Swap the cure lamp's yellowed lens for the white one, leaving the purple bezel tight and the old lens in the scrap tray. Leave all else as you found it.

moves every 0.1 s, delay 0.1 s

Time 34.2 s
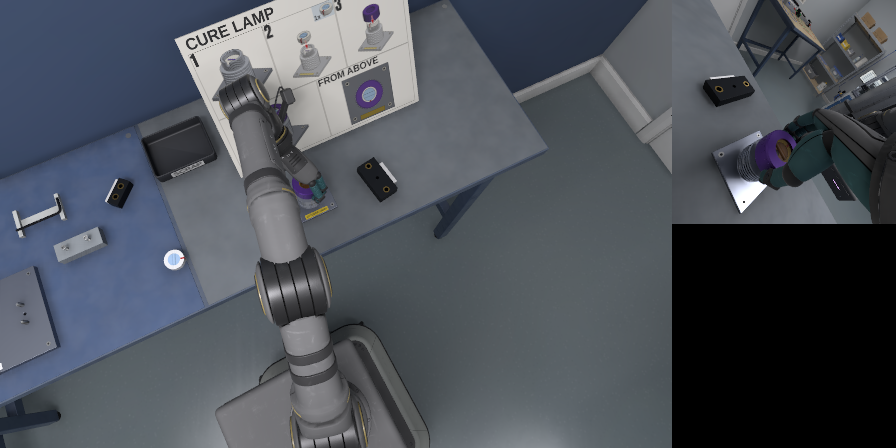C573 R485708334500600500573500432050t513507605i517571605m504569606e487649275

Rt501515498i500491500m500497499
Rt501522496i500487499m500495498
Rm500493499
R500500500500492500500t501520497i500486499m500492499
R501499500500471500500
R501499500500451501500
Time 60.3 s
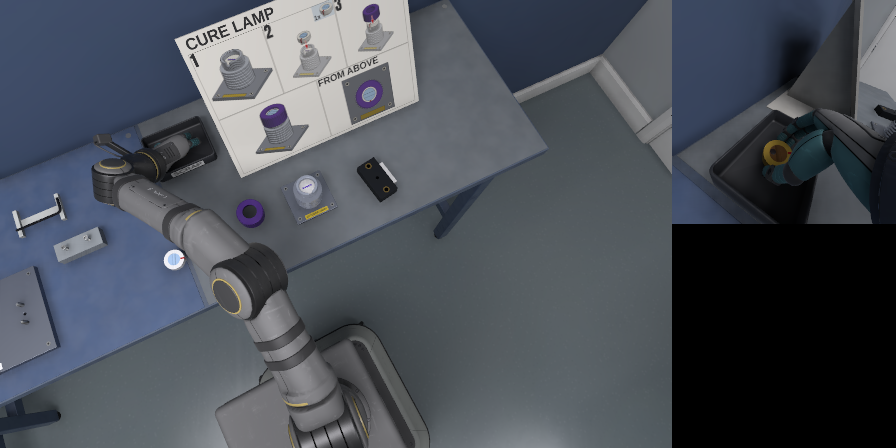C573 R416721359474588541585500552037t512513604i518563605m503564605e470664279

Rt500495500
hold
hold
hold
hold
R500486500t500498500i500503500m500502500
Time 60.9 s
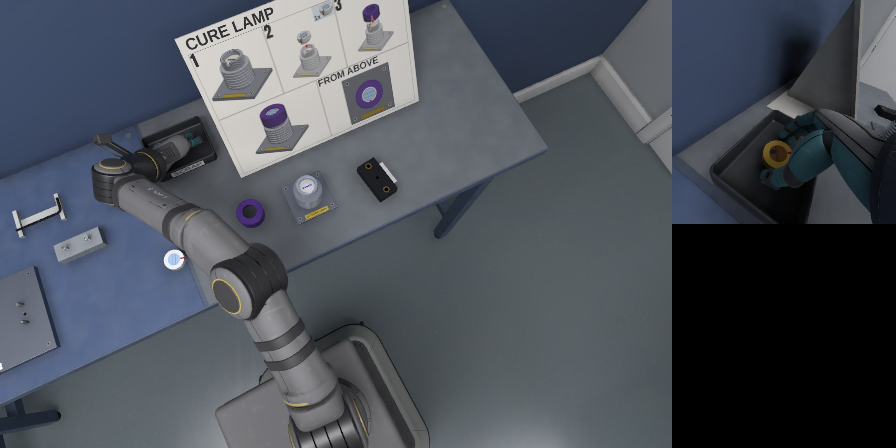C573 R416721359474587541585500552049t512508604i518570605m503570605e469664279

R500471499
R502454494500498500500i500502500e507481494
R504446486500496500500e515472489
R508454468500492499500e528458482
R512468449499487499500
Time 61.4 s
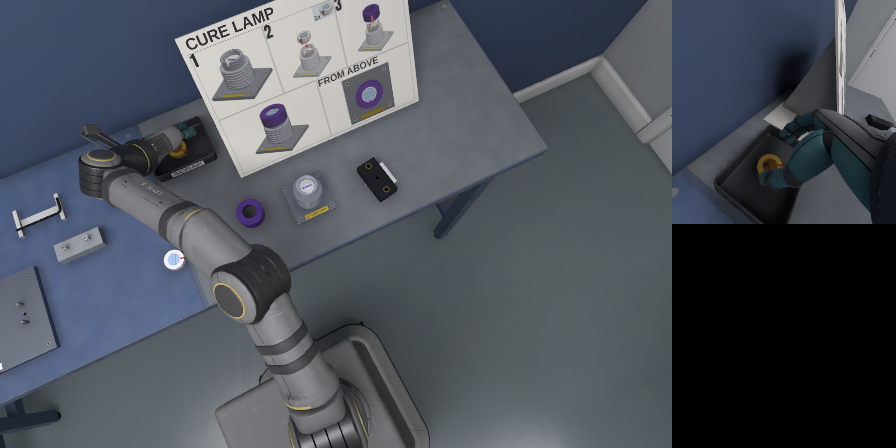C573 R417705356473587540584500555053t512507604i518572605m503572605e475654275

R516482436499484499500
R518491430499483499500
R517497429499483499500
R517501429498483499500
R517504430498483498500
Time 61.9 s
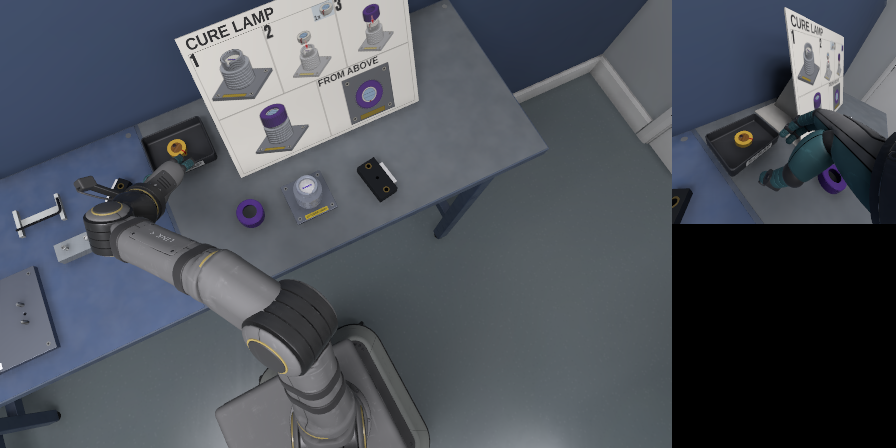C573 R423698327465588533567499574053t512507604i518572605m503572605e490632252

R516509431497483498500
R512516438498483498500
R507522447499483499500
R500525467499486500500
R495525486499490500500
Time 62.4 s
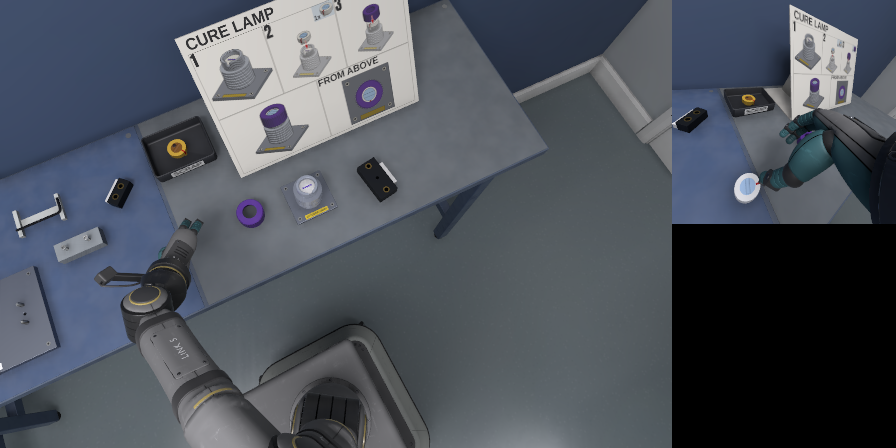C573 R429704298460589522545499589053t512506604i518572605m503572605e489628215

R494518499
hold
R499502501499499500500
hold
hold
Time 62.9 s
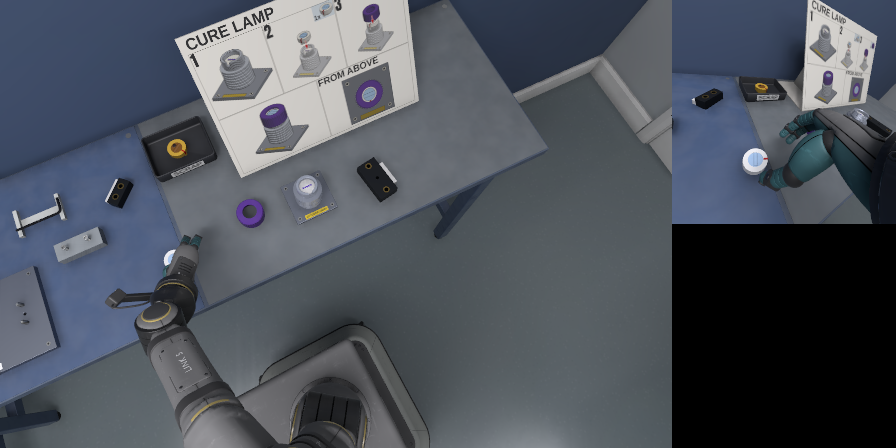C573 R427710296459589518540499592053t512506604i518572605m503572605e488628219

hold
hold
hold
R496509503
R492518506499500499500
R487524509499500500500e519503584
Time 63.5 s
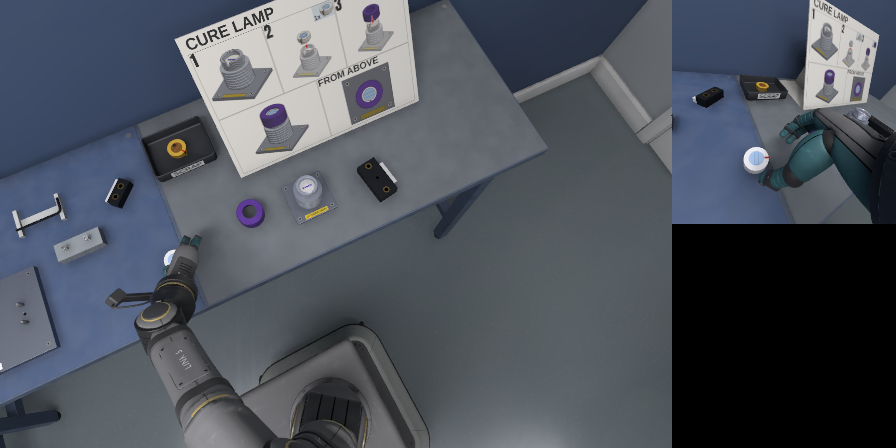C573 R426713297460590517539500592053t512506604i518572605m503572605e489627226

R485523510e518512588
R487522507501500502500e507516566
R491518504
R495511502
hold
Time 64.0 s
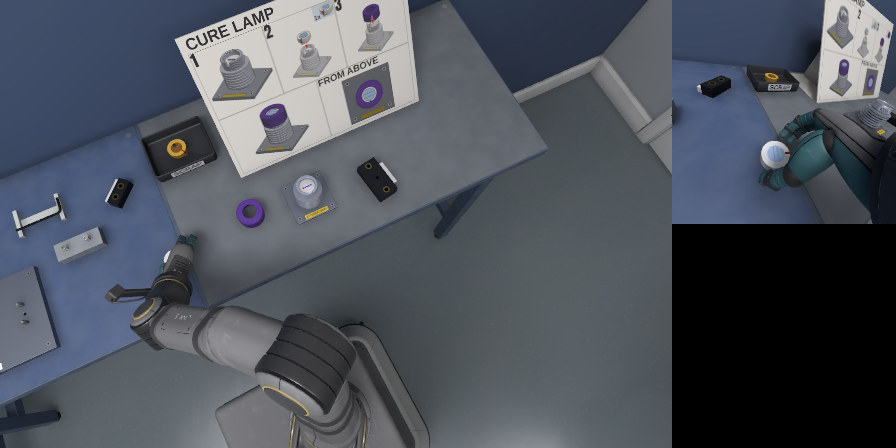C573 R421721299458589518540500592053t512506604i518572605m503572605e492632251

hold
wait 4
Rt500505500i500495500m500495500
hold
Rt500505500i500495500m500495500
Rt500505500i500495500m500495500
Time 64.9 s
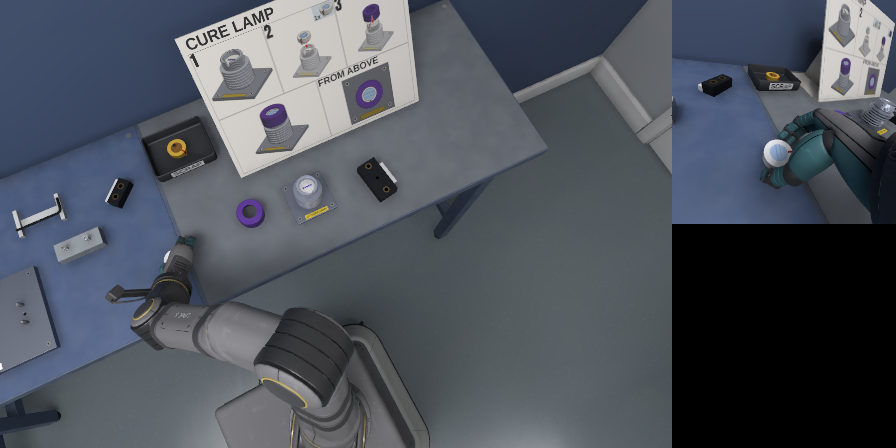C573 R421722300458589518540500592045t512510604i518568605m503568605e492632253

Ri500495500m500495500
Rt500504500i500495500m500495500
Rt500504500i500495500m500495500
Rt500504500i500495500m500495500
Rt500501500i500499500m500499500
Rt501507499i500497499m500498499
Rt501514497i499493498m500497498
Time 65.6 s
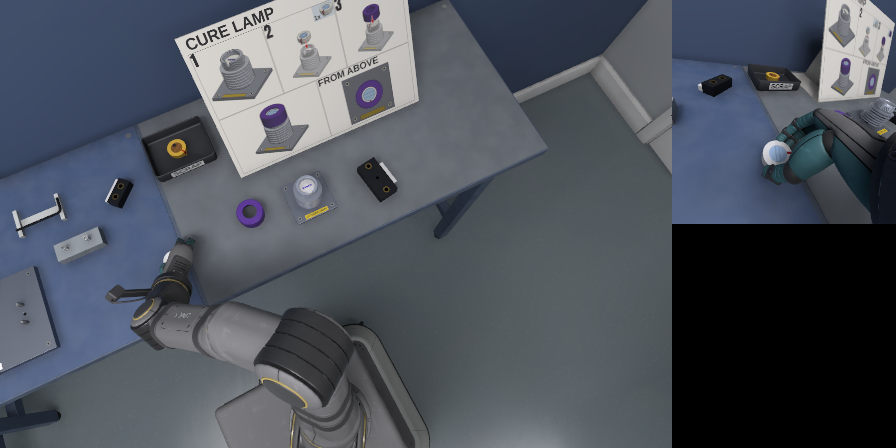C573 R421722300458589518540500592035t513514605i518562605m503562606e492632253

Rt501517496i499490498m500495498
R501493501
R501480501t501516497i500489498m501493499
R501468501
R502463501500501499500
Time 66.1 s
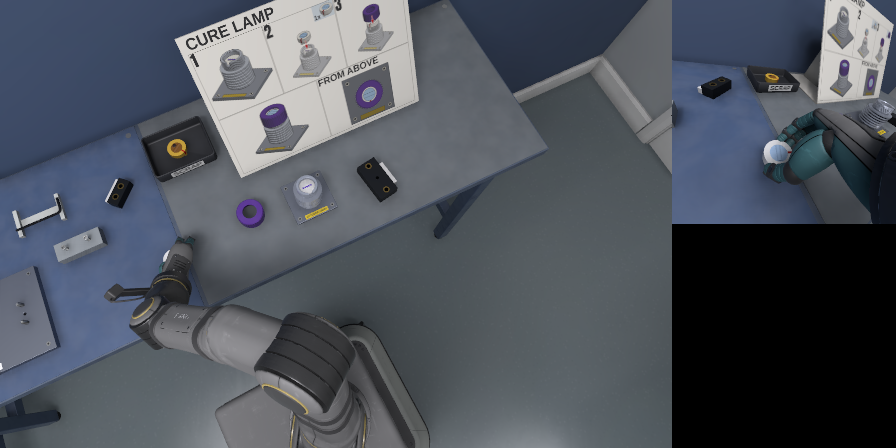C573 R421718300458589518540500592033t513516604i518561605m503562605e493630246

R503463501e485490433
R505463503500503499500e478496428
R518461510500511500500e482501440
R534462519499521499500e491504464
R549470526498529498500e497502486
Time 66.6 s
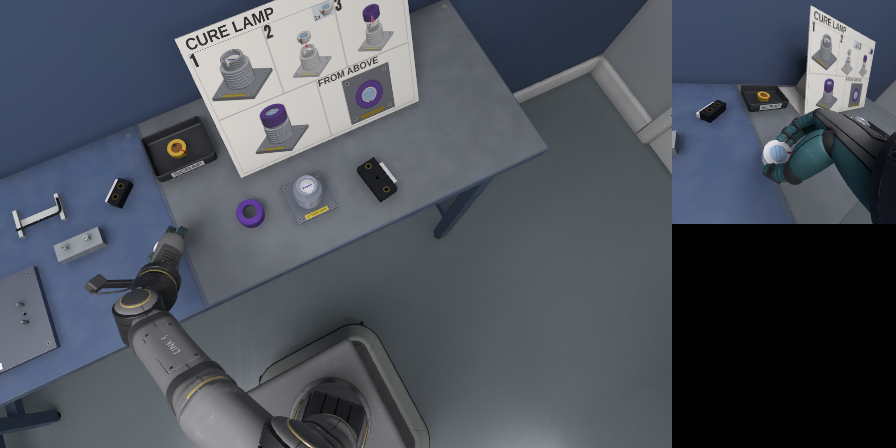C573 R425701302461589522548500588033t513516604i518561605m504561606e487628220

R557478529497533498500e499500504
R562485531497535498500
R564490532497536497500
R564495532497537497500
R564498533497537498500
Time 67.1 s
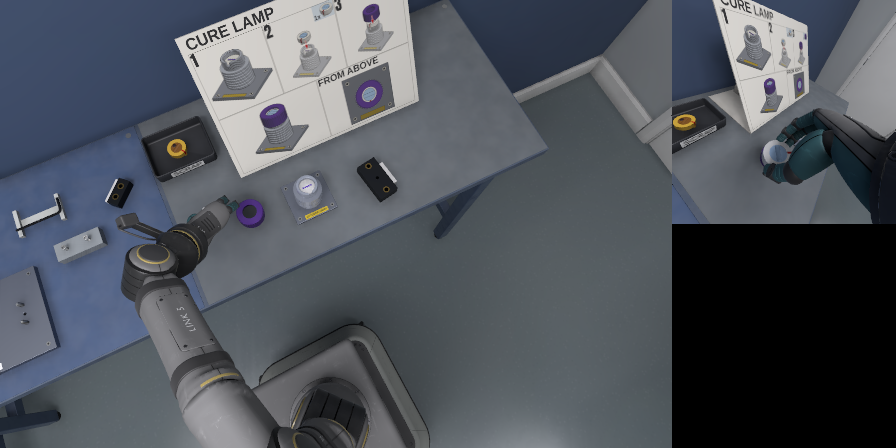C573 R451692316478592533584501554033t513516604i518561605m504561606e489627229

R564502534497537498500
R563506534497536498500
R559512532497534498500
R551516527498530498500
R534521518499520499500
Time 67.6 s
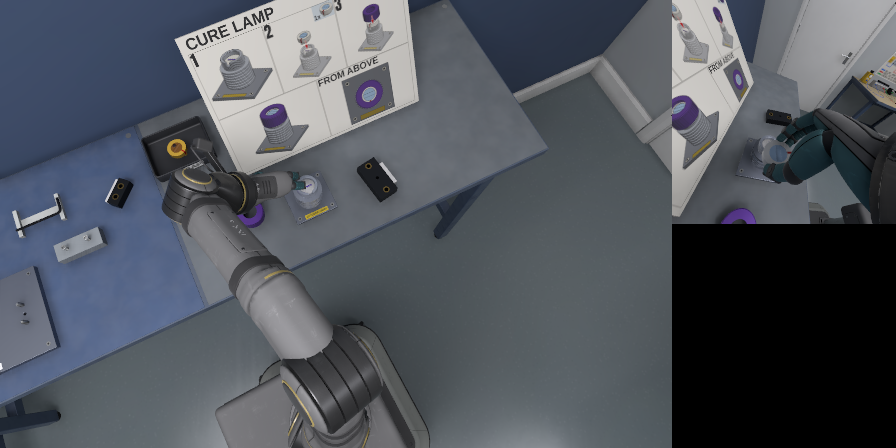C573 R479694331499594535600500501033t513516604i518561605m504561606e501633254

R517522509
R505516502500503500500
hold
hold
hold
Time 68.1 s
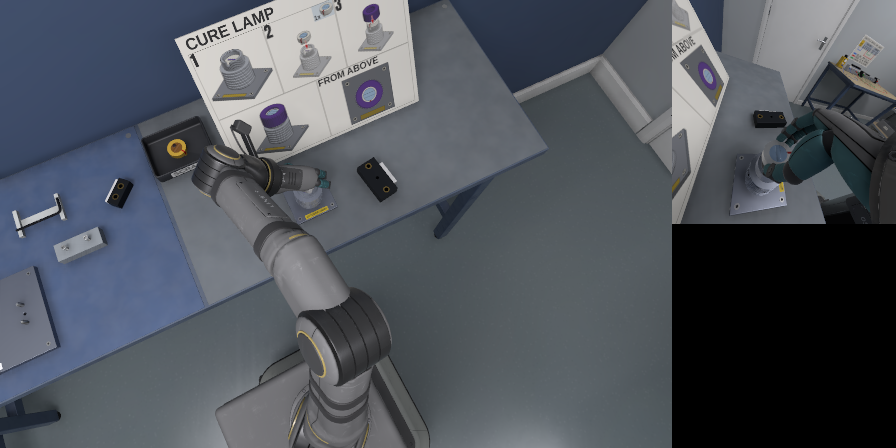C573 R486701334504594534599500488033t513516604i518561605m504561606e502635259

hold
hold
hold
R500500501
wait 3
R500504500498501500500
R501508500496501500500
R501509500
R501507500
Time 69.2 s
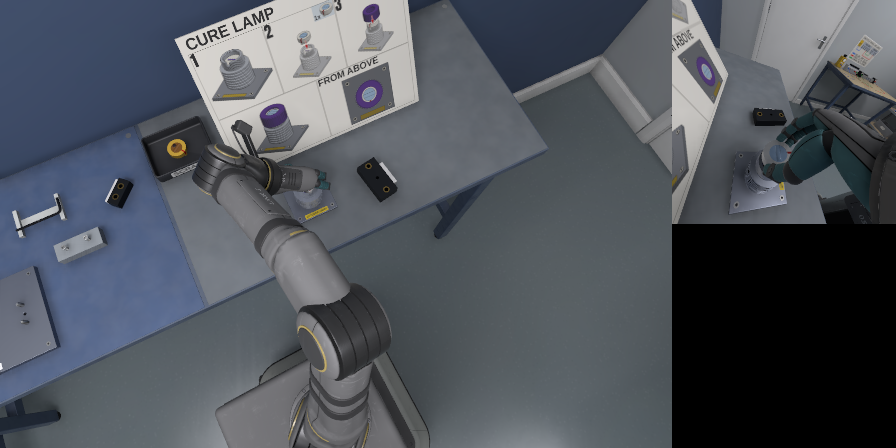C573 R486704334504595531599499487033t513516604i518561605m504561606e502636261

R501504500e504503503
R501503501
R501502502
R500501502
R500502501504500500500
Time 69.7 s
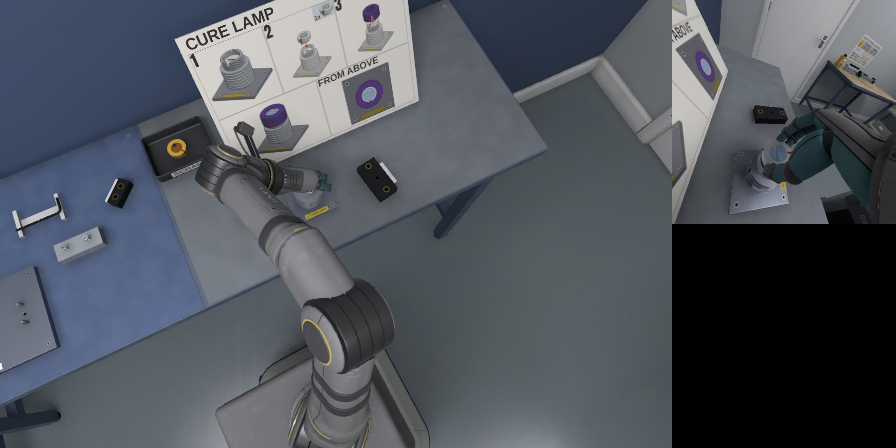C573 R486705334504595531599499487033t513516604i518561605m504561606e503637262

R500503499508500499500
R500504498510500499500
R500505498508500499500
R500504499505500500500
hold
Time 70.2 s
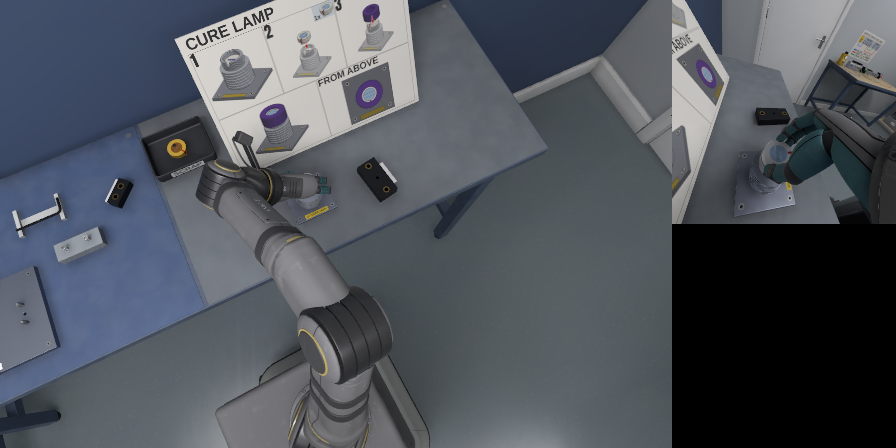C573 R486706334506591541599500487032t512515604i518561605m504561605e502636259

R500502500t503517496
hold
hold
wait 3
Rt501509499i500495499m500497499
R500500501t500500501i500499500m500499500
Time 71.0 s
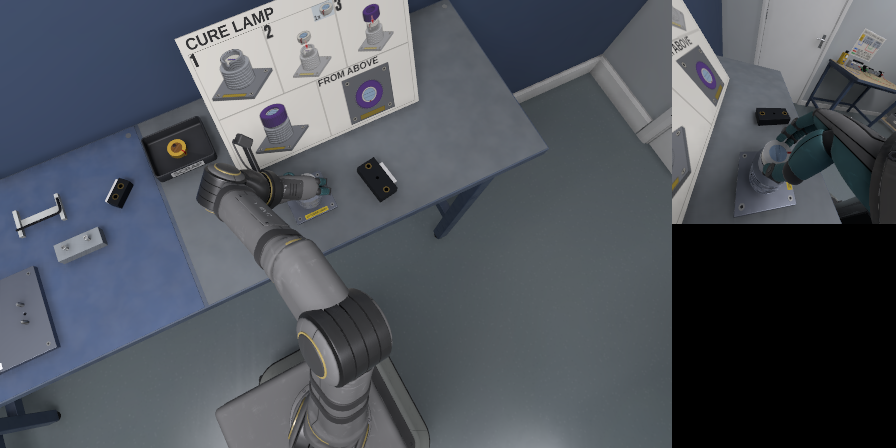C573 R486706333505591542599500487032t513516604i518561605m504561605e502635259

Rt500499500i500501500m500501500
Rt500499500i500502500m500502500
Rt500499499i500503500m500503500
Rt500498500i500503500m500503500
Rt500492500i500508500m500509500
Rt500488500i500513500m500513500
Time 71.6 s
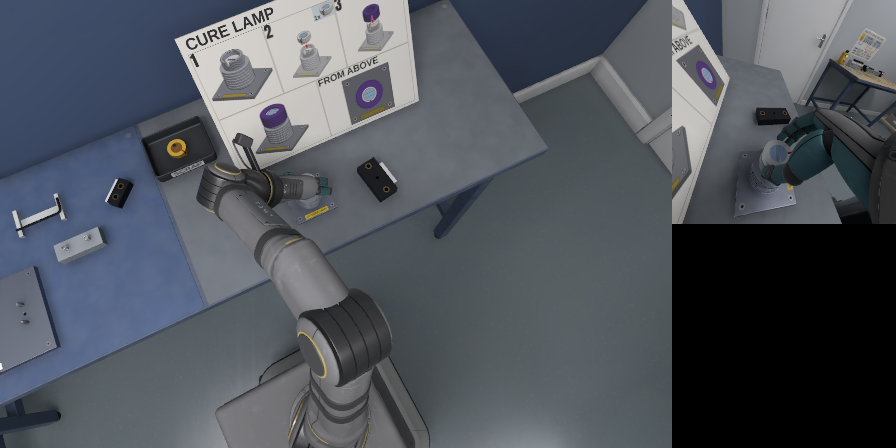C573 R486706334505591542599500487038t513513604i518564605m504564605e502635259

Rt500489500i499513500m500513500
hold
hold
Ri500501500
hold
hold
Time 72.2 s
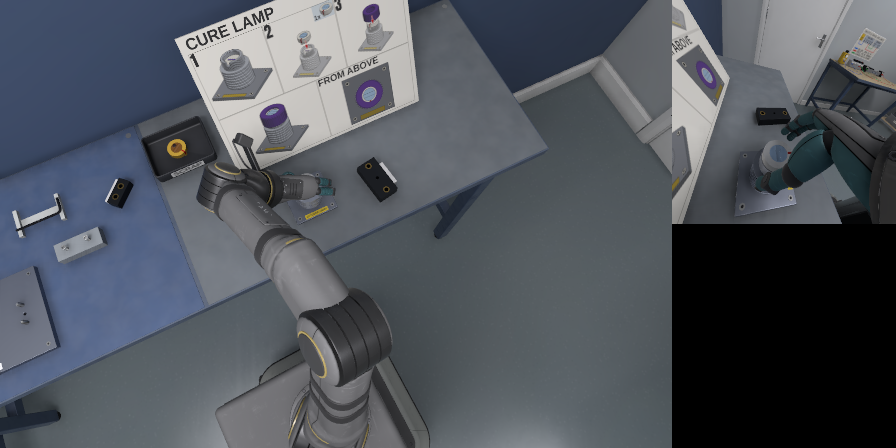C573 R486706334505591542599500487066t513500605i518579605m504579605e502635259

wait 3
R499486500500499500500t500499500i500501500m500501500
R498473500499496499500
R495472498498485498500
R491481497496473498500
R488490496495464497500
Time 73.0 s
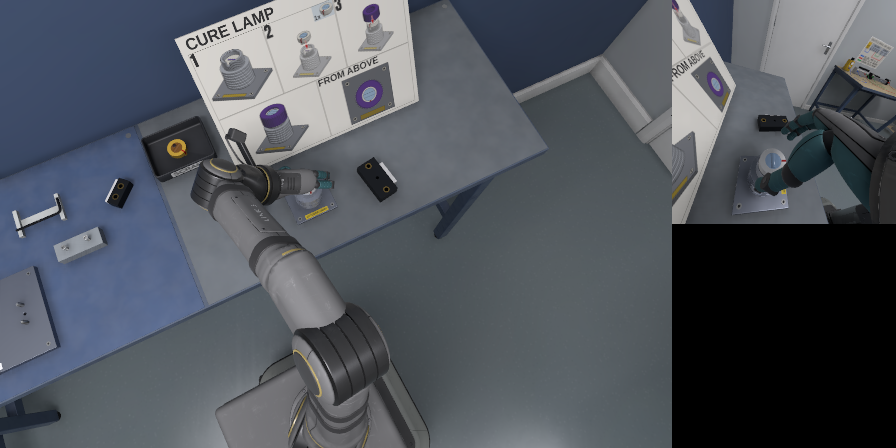C573 R484698333500592540600499503068t513499605i518579605m504579605e501631251

R486494496494461497500
R486497496494460497500
R486498496494459497500
R486498497495459497500
R485498498495459496500
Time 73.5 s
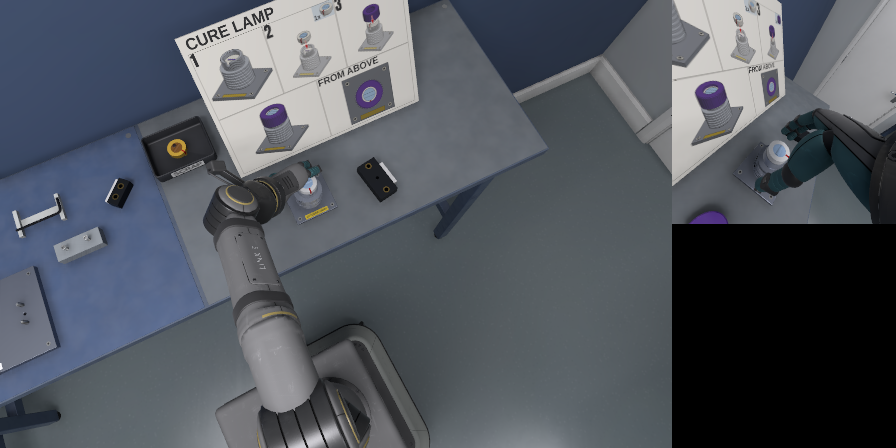C573 R477697330484595526579497561068t513499605i518579605m504579605e491627231

R485497498496459496500
R485498498497459495500
R485499497498459495500
R485500497498459494500
R484500497498459494500
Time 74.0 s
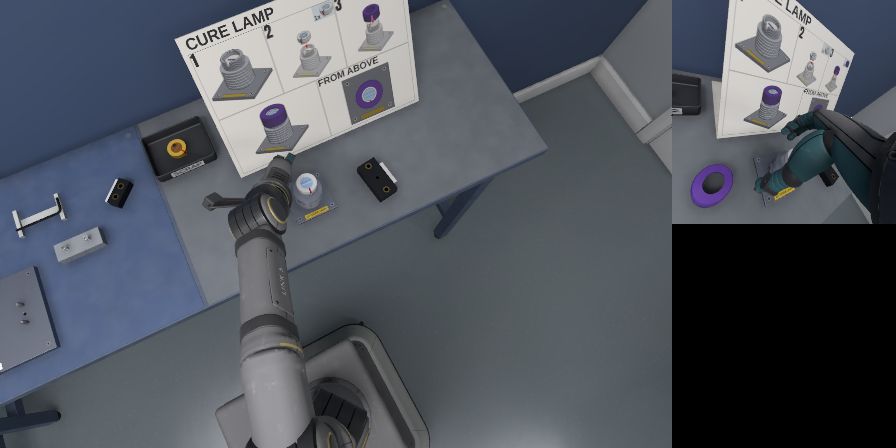C573 R470696328480598509527497596068t513499605i518579605m504579605e491627226

R484501497499459494500
R484501497500459494500
R484502496501459494500
R483502496501459494500
R483502496501459494500
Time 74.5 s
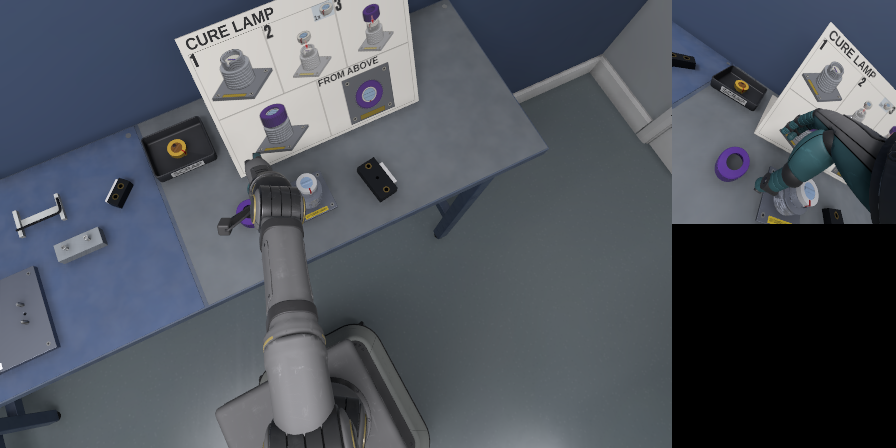C573 R463697326488599498464497593068t513499605i518579605m504579605e495627230

R484505496502459494500
R486510497502459494500
R489520497503461495500
R492527498503464496500
R496529499503471498500
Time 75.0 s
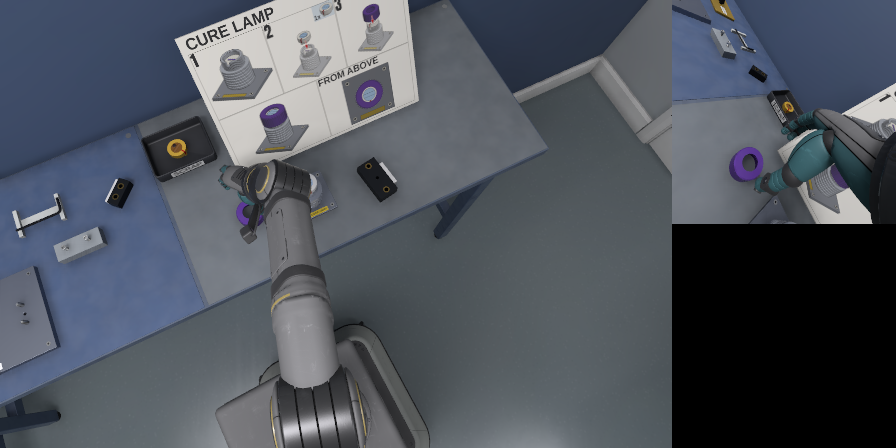C573 R457702324498600497420500560068t513499605i518579605m504579605e496628239

R499525500502478498500
R500516500501488499500
hold
R500502500
hold
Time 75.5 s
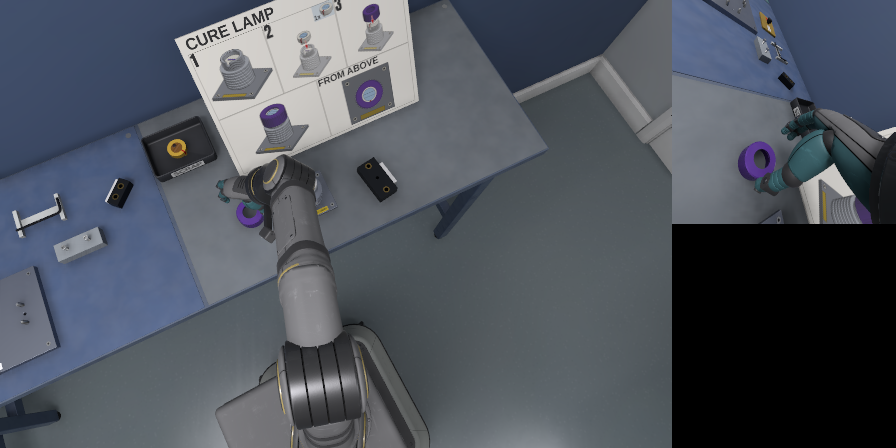C573 R457710324500600500408500538068t513499605i518579605m504579605e497630247

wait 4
R500509501501499500500
R499518501
R499526501
R500527501
R500524500e506505513
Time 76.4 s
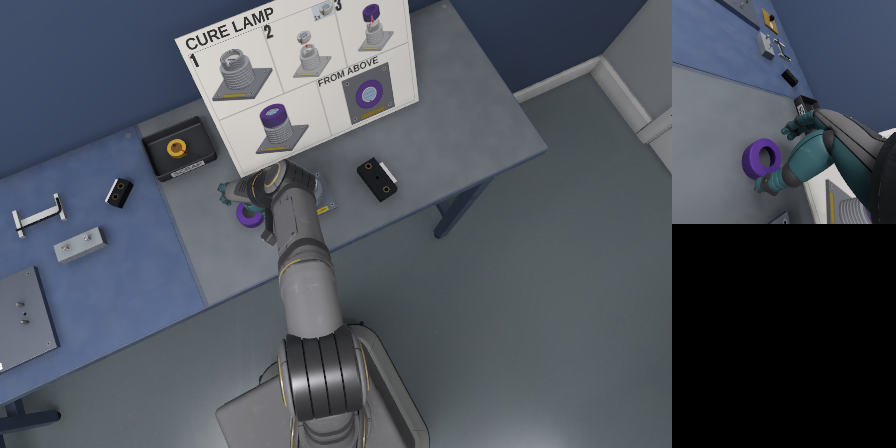C573 R456717324500600500407500537068t513499605i518579605m504579605e497632251

R500518500e505504510
R500511500
hold
hold
hold
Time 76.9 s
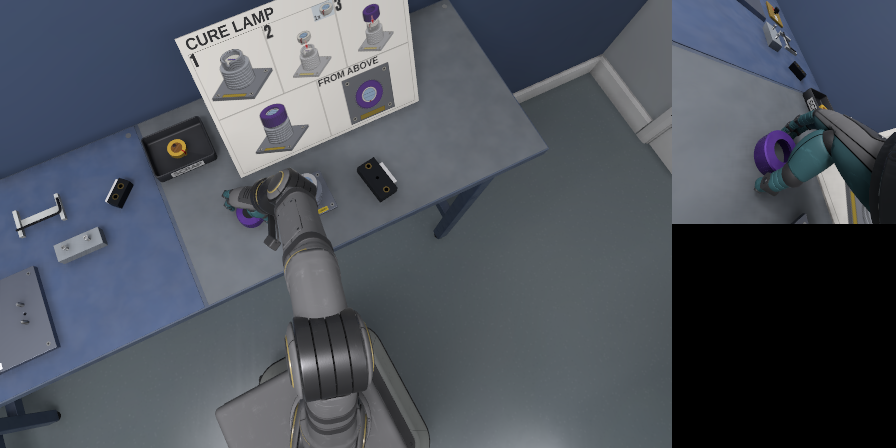C573 R456723324500600500407500538068t513499605i518579605m504579605e498633254

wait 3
Rt500505500i500495500m500495500
hold
Rm500495500
Rt499505500i500496500m500495500
Rt499505500i500495500m500495500
Rm500495500
Rt500504500i500495500m500495500
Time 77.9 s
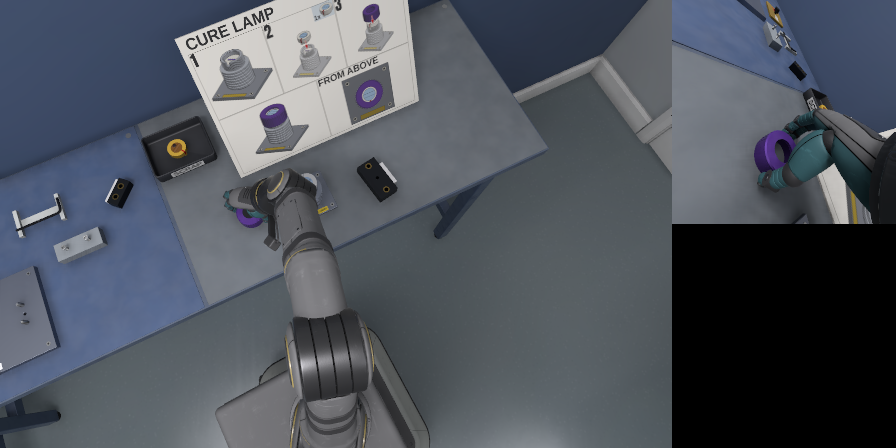C573 R456723324500600500407500538052t513507605i518572605m504571605e498633254

Rt500504500i500495500m500495500
Rt501500500i500499500m499500500
Rt501509500i500496500m500498500
Rt501518498i500491499m500496499
Rt501524496i500486498m500493498
R500492500t501522496
R500479501t501523496i499484498m500490498
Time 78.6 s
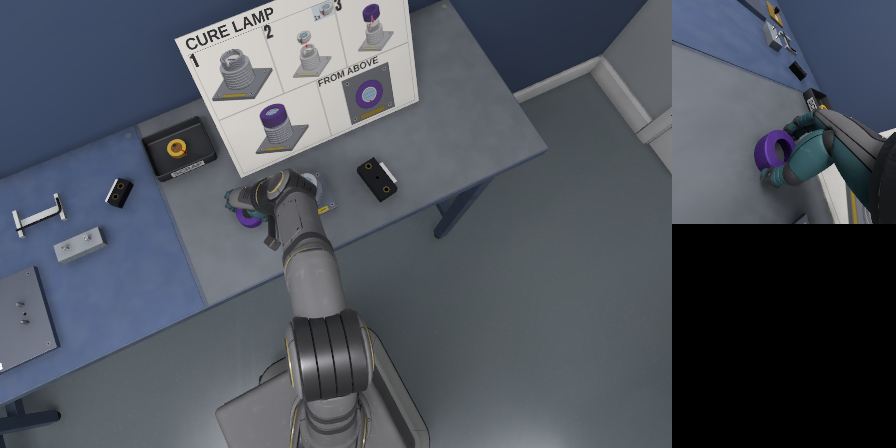C573 R456722324500600500407500538046t513510604i518569605m503568605e498633254

R501460501500499500500
R503444501500497500500
R509442503500489500500m501491499
R518453506500477500500
R526468509499466500500
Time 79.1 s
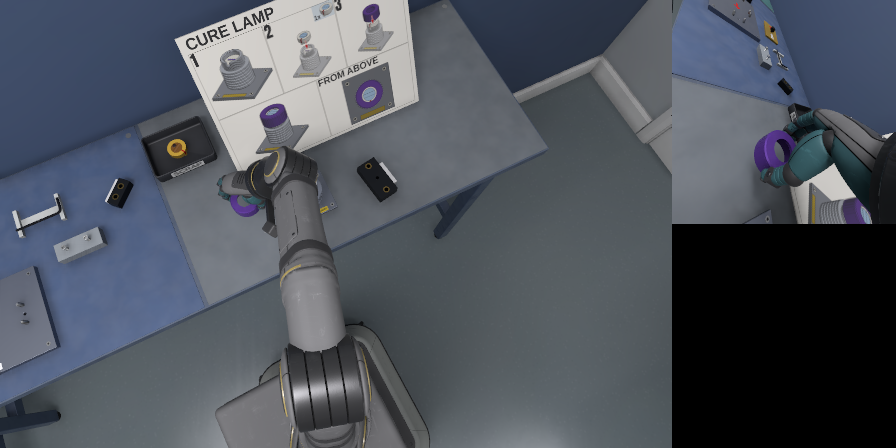C573 R459701325500600501403500525046t512510605i518569605m503568606e498630248

R530481510499461500500
R532489511499459500500
R532495511500459500500
R531499511500459500500
R531503510499459500500
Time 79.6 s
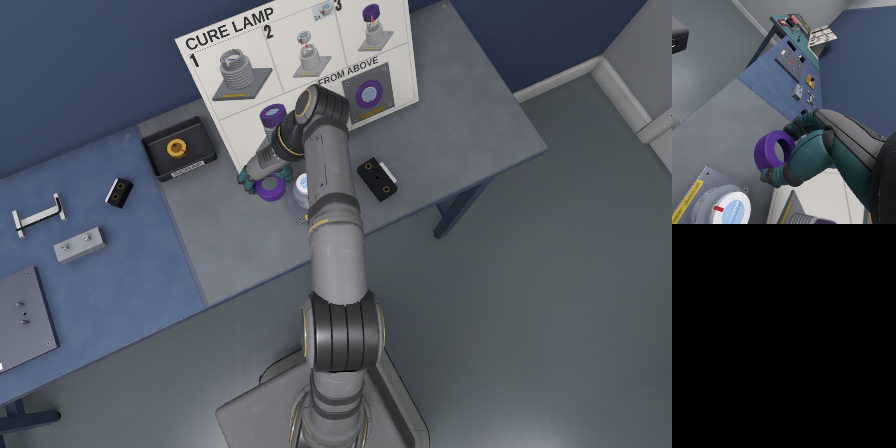C573 R473696329500600501407500464046t512510605i518568605m504568606e503639264

R530506510499460500500
R528508509499462500500
R523510508500468500500
R517511506500476500500
R511510504500485500500
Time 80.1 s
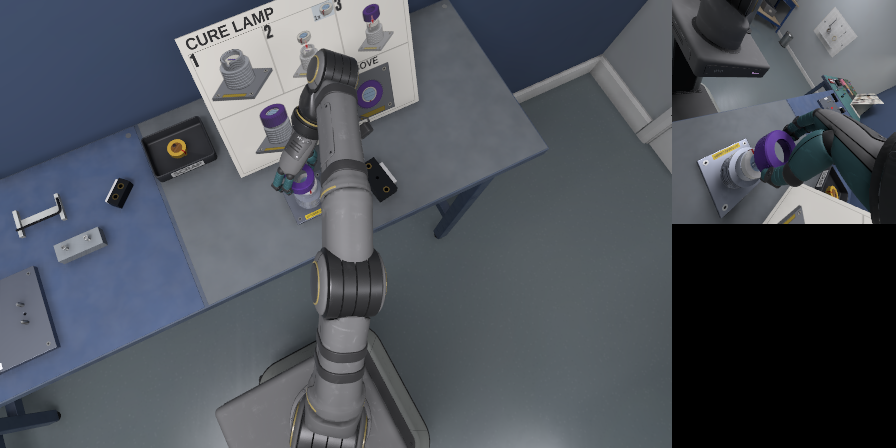C573 R484698333500600500436500424046t512510605i518568605m504568606e504650276

hold
hold
R500501500
hold
R500500500
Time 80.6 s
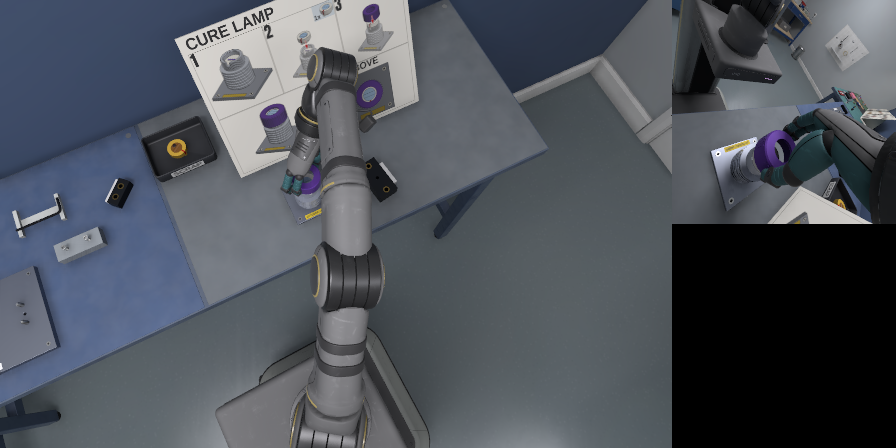C573 R486701334500600500443500418046t512510605i518568605m504568606e504653279

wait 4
R499506500500499500500
R499512500
R499516499
R500515500500504500500
R500509500500522500500
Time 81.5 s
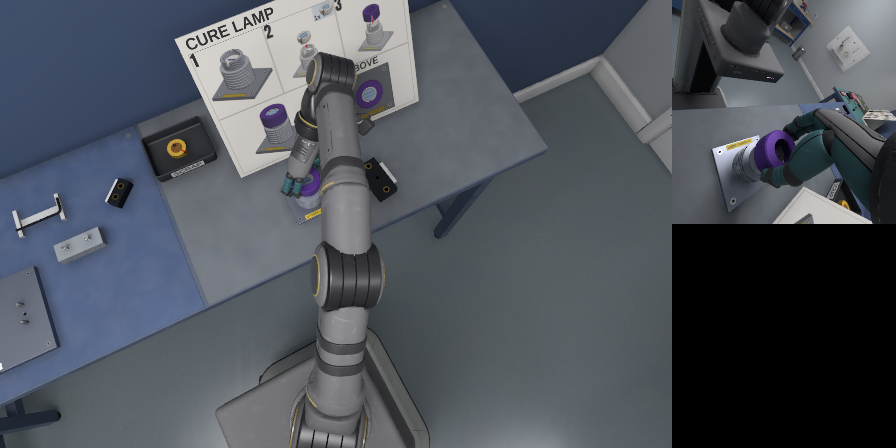C573 R485704334500600500444500417046t512510605i518568605m504568606e504654279

R500504500500544500500
R500501500500559500500
R500501500500564500500
R500501500500565500500
R500501500500565500500
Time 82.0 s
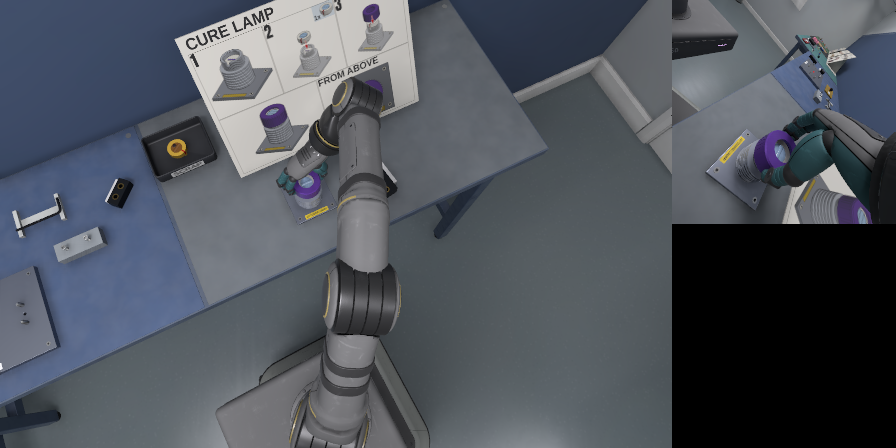C573 R485707334500600500406500467046t512509605i518568606m504568606e508643269

R500501500500565500500
R500501500500565500500
R500501500500564500500
R500501500500563500500
R500501499500555500500t504523496m500492498
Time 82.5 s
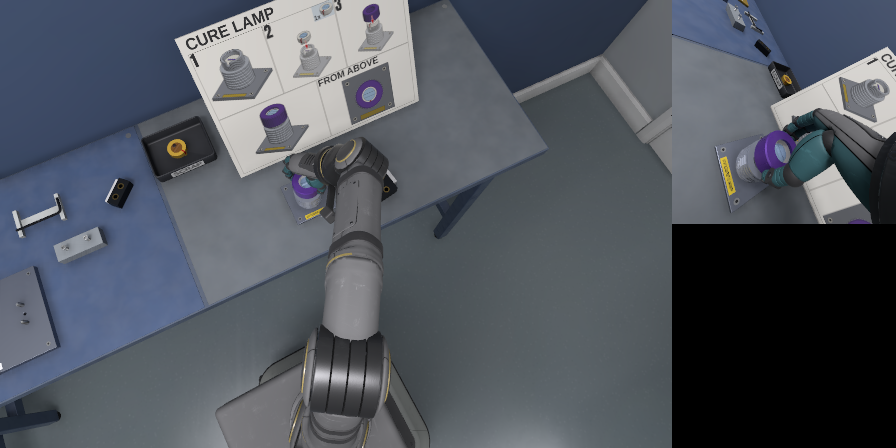C573 R485707334500600500422500563046t511509604i518568606m504568606e502630248

R500501499500546500500
R500501499500539500500
R499501500500536499500
R499501500500536499500
R499501500500536499500
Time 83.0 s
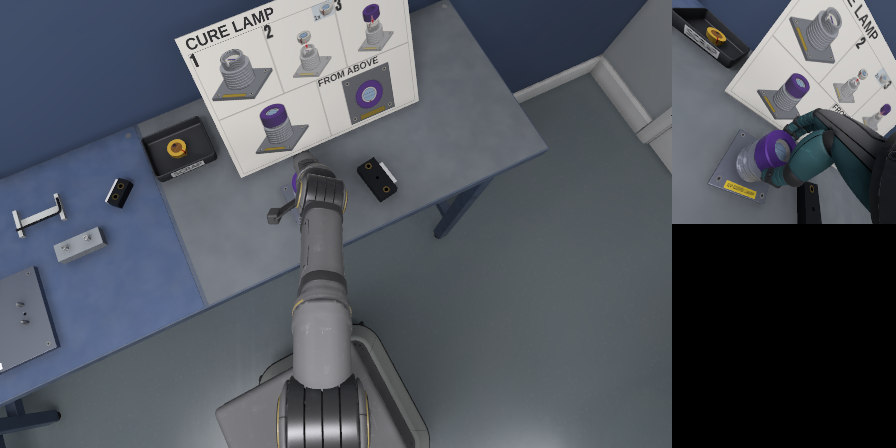C573 R486707334500600500490500599046t512510604i518569606m503568605e497628237

R499501500500537499500
R499501500500544499500
R499501500500552499500
R499500501500560499500
R499500501500563499500
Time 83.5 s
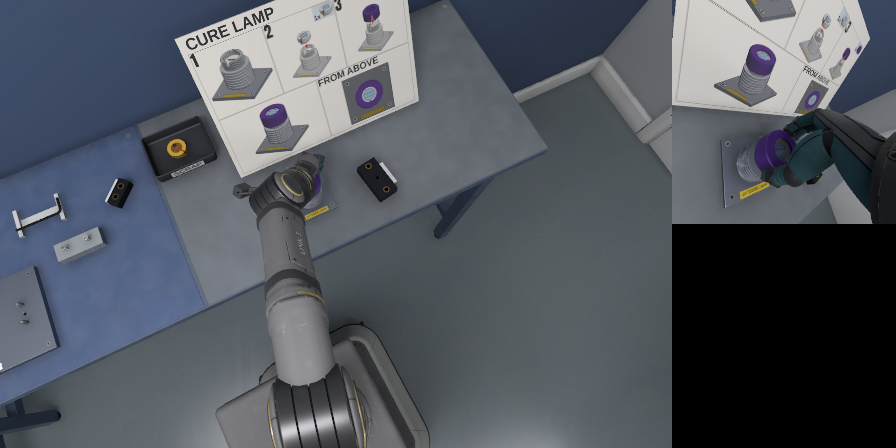C573 R485707333499600500555501584046t512510604i518569606m503569605e494629243

R499500501500565499500
R499500501500565499500
R499501501499565499500
R500501501499565499500e488532549
R500501500499565499500
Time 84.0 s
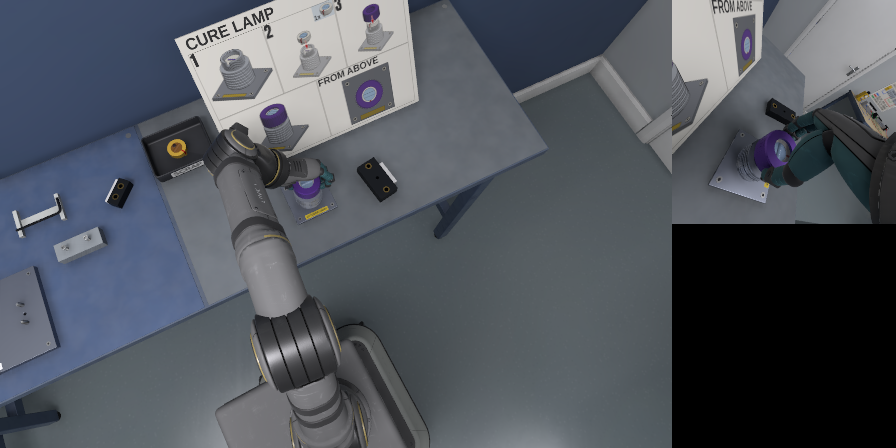C573 R485707333499600501600501509046t512510604i518569606m503568605e488636259

R500500500499563500500
R499500500499546500500
R500500500499525500500
hold
hold
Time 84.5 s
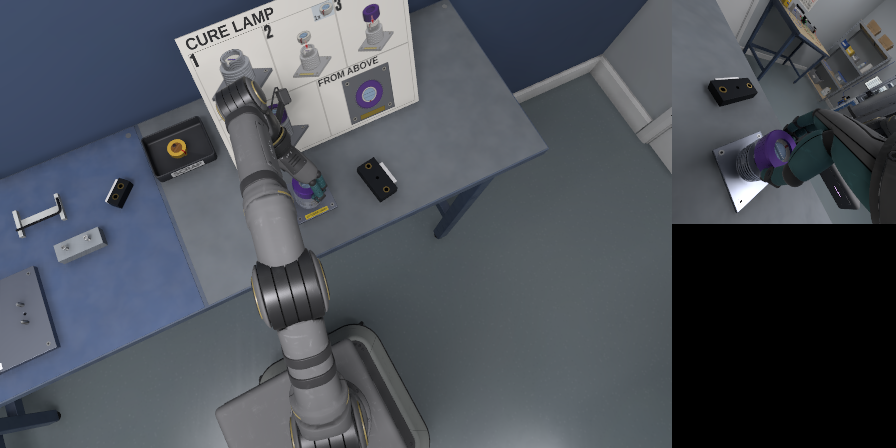C573 R485707333500600500575500434046t513510604i518569606m503568605e486649275

hold
R500500500500499500500t501514499i499490499m501494499
R500500500500498500500t500502500i500498500m500499500
R500500500500496500500t500499500i500501500m500501500
R500501501500492500500t500499500i500502500m500502500
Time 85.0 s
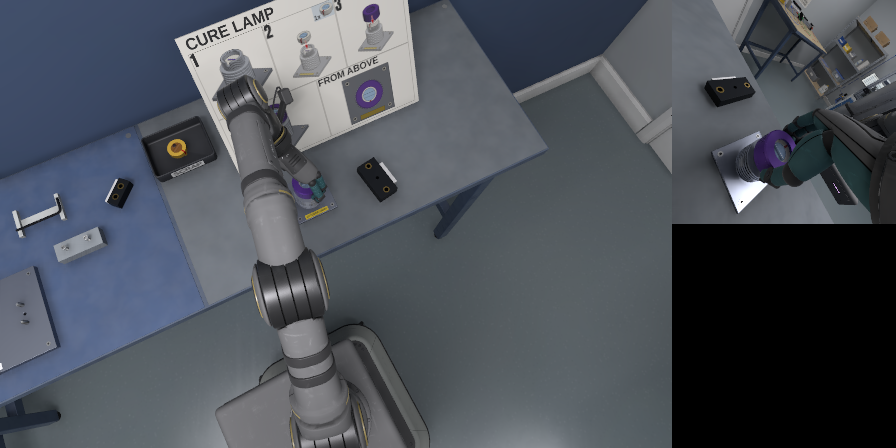C573 R485707333500600500575500434047t513509605i518569606m503568605e486649275

R500501501500474500500t500499500i500502500m500502500
R500500501500455500500t500498500i500502500m500503500
R500499500500442500500t500494500i500506500m500506500
R500499500500437500500t500495500
R500499500500436500500t500497500i500503500m500503500
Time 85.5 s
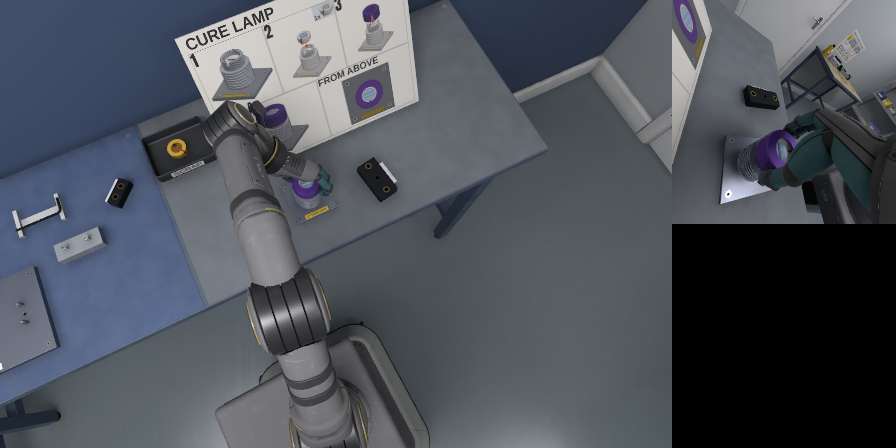C573 R485707334499600500600501495059t513504605i518576606m503575605e487638263

R500499500500436500500i500499500
R500499499501436500500
R500499499501437500500
R500499499500439500500
R500500500500441500500
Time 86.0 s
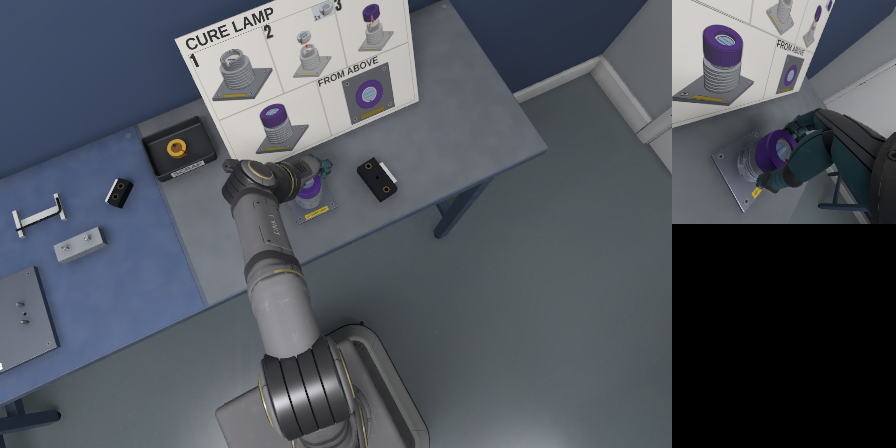C573 R485707333500600499559500581060t513503605i518575606m503576605e494629242

R500500501500448501500
R501499502501456501500
R502498502501462501500
R502499502501464501500
R501499502500463500500
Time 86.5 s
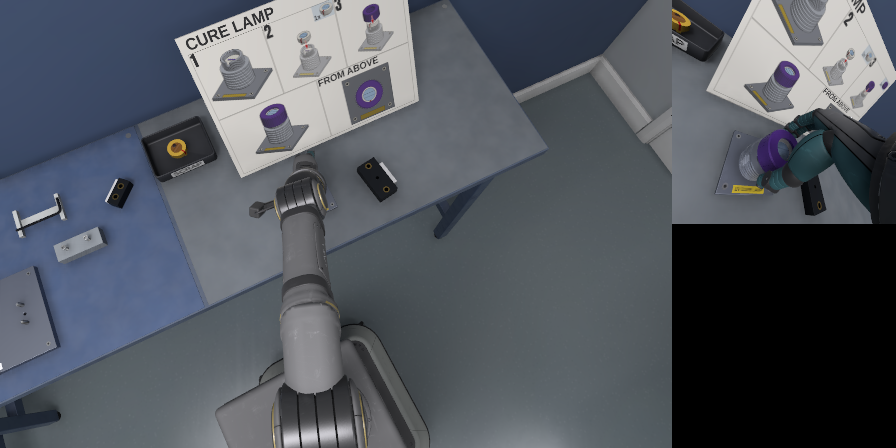C573 R485707333500600499498501600060t513503605i518575606m503576605e496628237

R501499502500462500500
R499499502500461501500
R499499502501453501500
R499500501501445501500
R500500501501438501500e520514540
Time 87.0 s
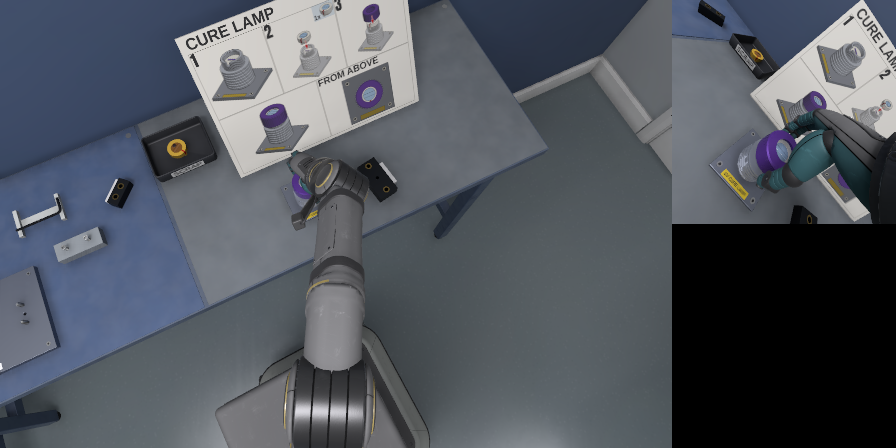C573 R485707333501600499439501579060t513503605i518575606m503576605e499629242

R500500501500436501500
R501500501500435500500
R500500500500436500500
R501501500499436500500
R501501500499436500500
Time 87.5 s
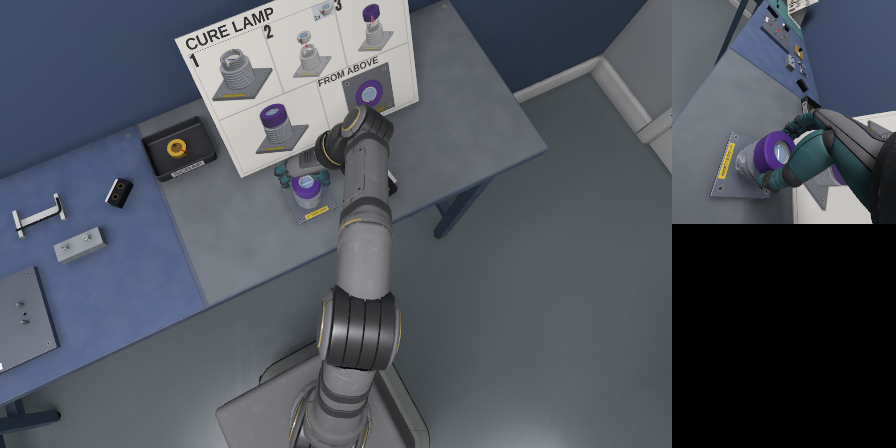C573 R485707334500600501402500482060t513503605i518575606m503576605e507640266

R501501500499436499500
R500500500500439499500
R499500500500456499500
hold
R500500500
